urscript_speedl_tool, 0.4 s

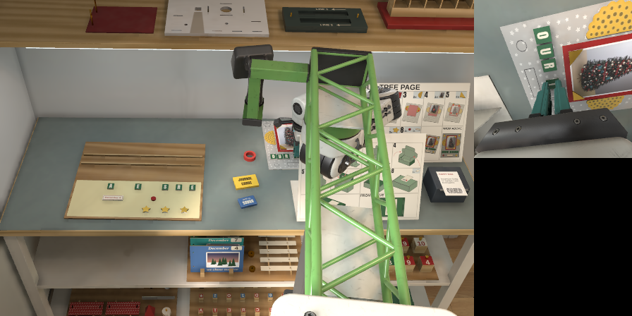R 276 1396 1493, 0 100 -1, -7 0 100, 12. Base. Camera 2225, 2 69 72, 100 -3 0

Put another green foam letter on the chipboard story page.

speedl(in_tool([0.208, -0.070, -0.048, -0.01, 0.00, 0.03]), a=5)
rq_move(146)
set_base([0.000, 0.000, 0.000])
